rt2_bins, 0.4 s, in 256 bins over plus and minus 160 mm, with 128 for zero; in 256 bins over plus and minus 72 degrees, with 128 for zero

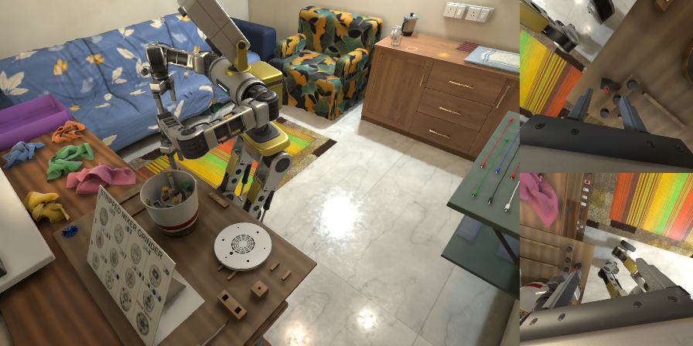R 299 -190 289, 0 0 -100, -71 -70 0, 102. L 357 -18 106, 0 0 -100, 75 66 0, 49. Base. Camera 546 1040 927, -37 -65 -67, -86 52 -3

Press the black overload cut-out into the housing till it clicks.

0 128 128 128 128 128 128 19 128 128 96 127 128 129 142 128 128 128
